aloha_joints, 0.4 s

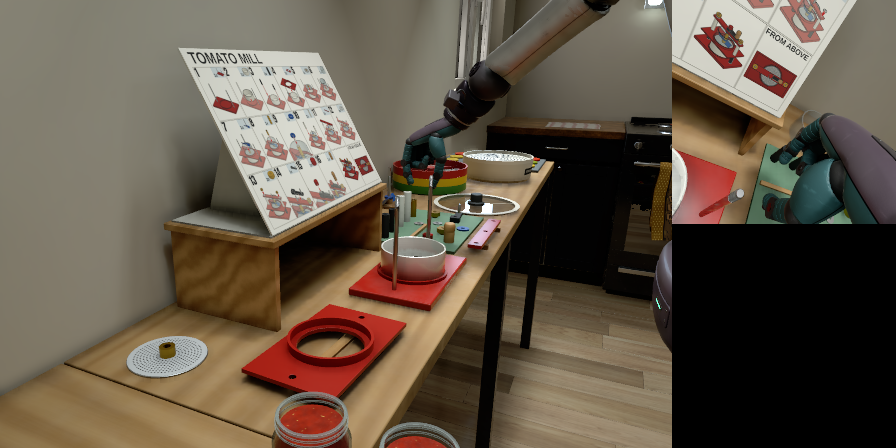R joints 36 31 3 92 39 27 -55, 576 -256 163, 4 5 -100, 99 -14 3, 22, tips 16 20 124, 15 70 125, 6 43 74, -10 40 66, -21 39 59. Torso joints 707. Base. Camera 229 794 395, 44 -85 -29, -89 -46 0
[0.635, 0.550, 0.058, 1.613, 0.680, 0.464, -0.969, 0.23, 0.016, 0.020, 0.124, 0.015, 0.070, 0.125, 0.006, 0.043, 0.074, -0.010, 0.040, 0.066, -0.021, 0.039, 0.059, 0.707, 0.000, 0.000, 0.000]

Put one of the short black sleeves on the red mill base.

[0.482, 0.841, -0.117, 1.265, 0.631, 0.483, -0.786, 0.20, 0.015, 0.023, 0.124, 0.014, 0.071, 0.125, 0.006, 0.043, 0.074, -0.010, 0.040, 0.065, -0.021, 0.039, 0.059, 0.707, 0.000, 0.000, 0.000]
